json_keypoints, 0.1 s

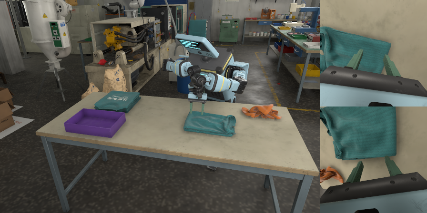R 494 153 139, 2 25 -97, 43 -88 -21, 62. L 670 242 137, 9 3 -100, 41 -91 1, 59. Base. Camera 1790 905 788, -68 -59 -43, -64 77 -3
{"right": {"points": [491.9, 123.3, 255.8, 476.8, 188.6, 148.2, 511.8, 117.0, 130.7]}, "left": {"points": [658.6, 238.4, 256.9, 686.2, 206.1, 137.9, 653.6, 278.0, 137.0]}, "base": [0.0, 0.0, 0.000]}

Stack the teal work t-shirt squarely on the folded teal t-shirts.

{"right": {"points": [491.5, 124.2, 255.8, 476.4, 189.4, 148.2, 511.4, 117.8, 130.8]}, "left": {"points": [658.0, 239.2, 256.9, 685.8, 206.8, 138.0, 653.2, 278.7, 137.0]}, "base": [7.3, -15.4, 0.000]}
